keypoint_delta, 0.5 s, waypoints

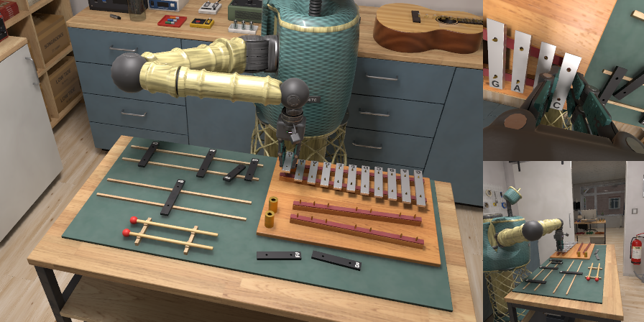R 152 886 1157, 0 100 0, -98 0 22, 23. Base. Camera 977, 0 61 79, 100 -1 0

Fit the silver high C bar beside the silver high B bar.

R499516499492500503510500499 B500500500
